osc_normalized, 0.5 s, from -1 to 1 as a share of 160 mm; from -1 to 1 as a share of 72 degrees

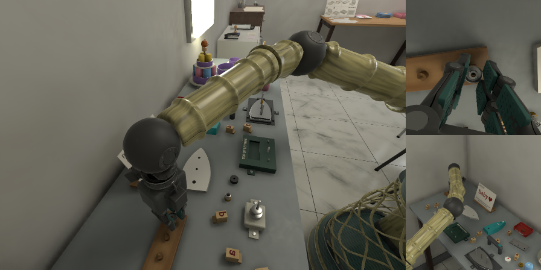R 962 -108 852, 1 -1 -100, -77 -64 0, 21. Camera 921 113 1279, -14 -75 -65, -98 20 -2

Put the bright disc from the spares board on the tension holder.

[-0.399, 0.059, 0.345, -0.001, 0.003, 0.065, 1.00]
